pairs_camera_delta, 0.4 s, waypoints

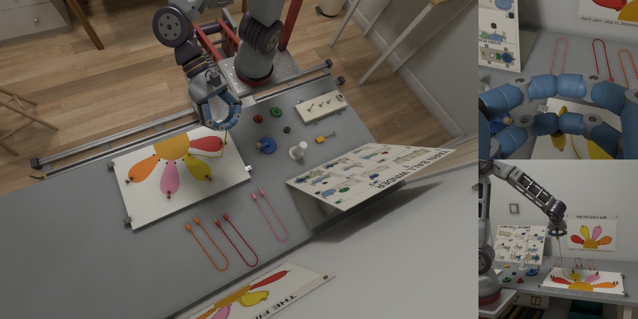R -28 -86 569, 46 80 39, -77 58 -28, 0, tips 18 -6 132, 18 5 132, -18 7 131, -18 -7 131. Base. Camera 790, 9 -34 -94

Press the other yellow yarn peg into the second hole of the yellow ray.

position x=+0 y=+0 z=+0 thumb thumb_x=+0 thumb_y=+7 thumb_z=-4 index index_x=+0 index_y=-11 index_z=-7 middle middle_x=+0 middle_y=-9 middle_z=-5 ring ring_x=+0 ring_y=+9 ring_z=-5
